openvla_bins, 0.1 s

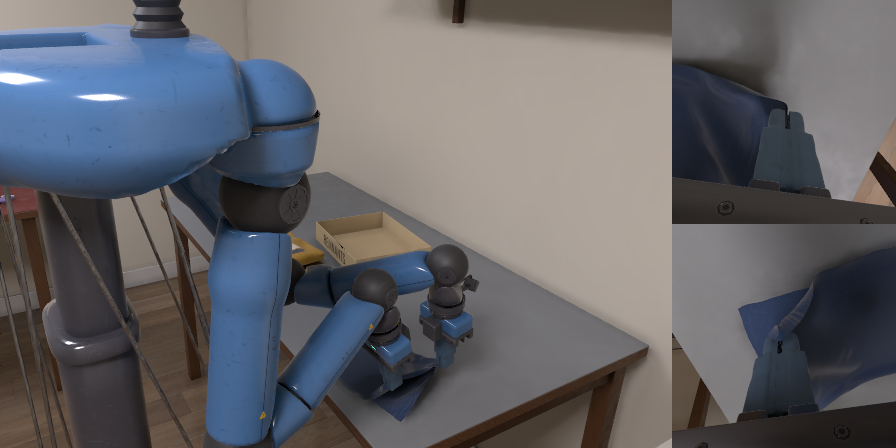R 106 292 1090, 19 81 55, -57 -37 74, 2. L 215 266 1152, 7 86 50, 59 36 -72, 2. Base. Camera 1553, 1 -92 -38

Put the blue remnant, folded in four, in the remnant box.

128 133 129 126 127 135 0 128 132 128 125 128 133 0 128 128 128
